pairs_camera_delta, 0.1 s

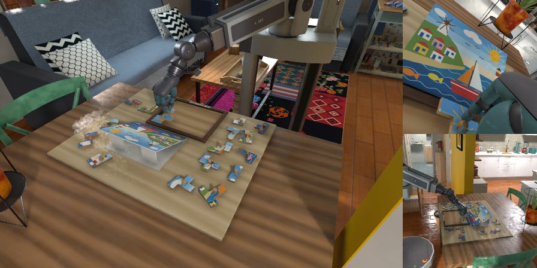R -135 -101 950, -1 78 62, -72 43 -55, 0, tips 16 40 122, 19 62 123, 6 37 87, -9 31 78, -19 32 70. Base. Camera 596, 0 -78 -63

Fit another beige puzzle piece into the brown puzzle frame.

position x=+1 y=+10 z=+11 rotation rx=+0.1 ry=+0.6 rz=-0.1 thumb thumb_x=+0 thumb_y=+6 thumb_z=-2 index index_x=+0 index_y=-3 index_z=+0 middle middle_x=+0 middle_y=+0 middle_z=+0 ring ring_x=+0 ring_y=+0 ring_z=+0 little little_x=+0 little_y=+0 little_z=+0 | base forward=+0 left=+0 turn_left=+0.0
